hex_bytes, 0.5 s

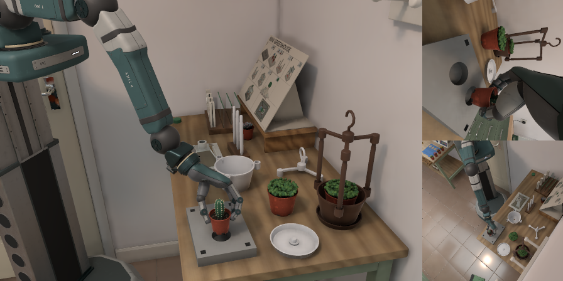R -6 570 746, 9 77 -63, 99 0 15, 45, tips 16 16 124, 21 76 125, 4 76 125. Base. Camera 652, -2 43 90, 100 5 0

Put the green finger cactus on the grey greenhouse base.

8C480C92E800800800AED800800800800800800800800800800800800
